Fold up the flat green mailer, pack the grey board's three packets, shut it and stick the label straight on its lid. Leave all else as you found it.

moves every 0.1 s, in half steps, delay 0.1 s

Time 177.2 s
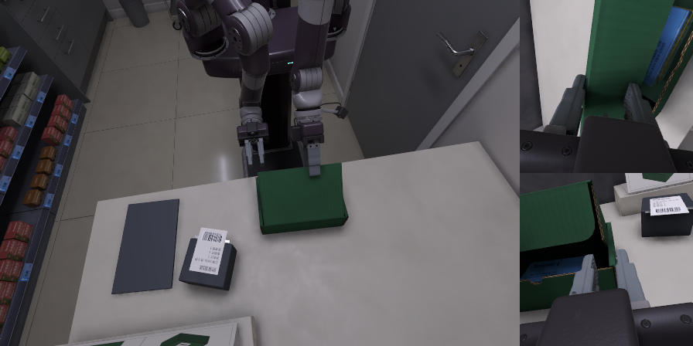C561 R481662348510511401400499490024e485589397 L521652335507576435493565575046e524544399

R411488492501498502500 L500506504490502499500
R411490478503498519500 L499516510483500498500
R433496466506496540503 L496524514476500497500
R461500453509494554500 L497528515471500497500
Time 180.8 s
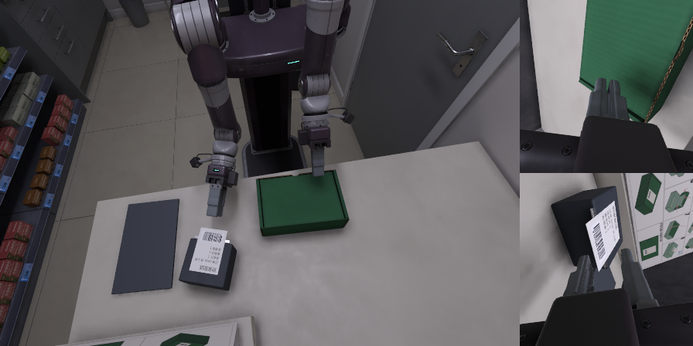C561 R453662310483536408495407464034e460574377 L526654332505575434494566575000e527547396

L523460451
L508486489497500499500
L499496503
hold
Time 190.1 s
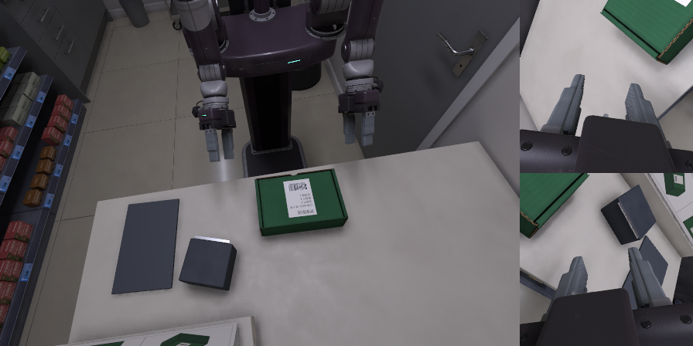C561 R460646344505561421454431444050e455543402 L552645352505571430453564561049e546537409

L498498501500500500500
L498498501
hold
hold
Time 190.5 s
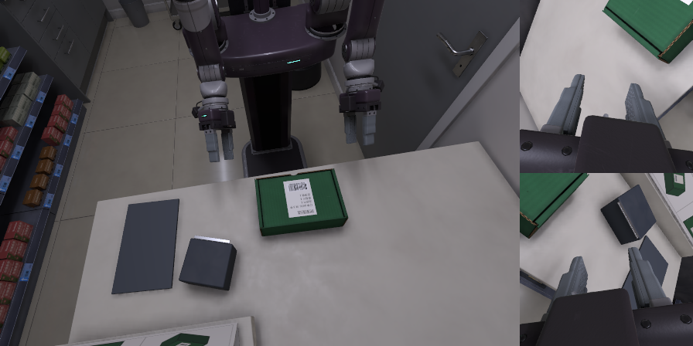C561 R460646344505561421454431444050e455543402 L552645351505571430453564561049e547537409

hold
hold
hold
hold
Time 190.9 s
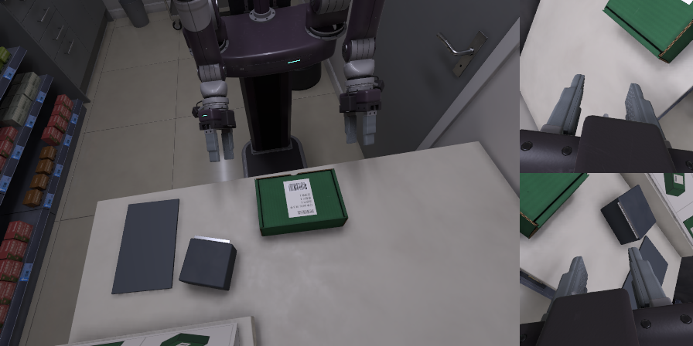C561 R460646344505561421454431444050e455543402 L553645351505571430453564561049e547537409

hold
hold
hold
hold
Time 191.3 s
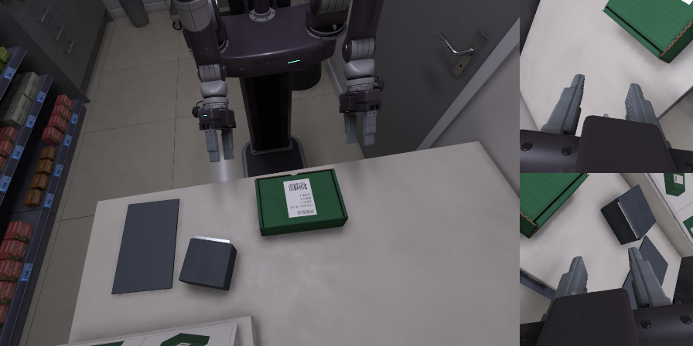C561 R460646344505561421454431444050e455543402 L553645351505571430453564561049e547537409

done
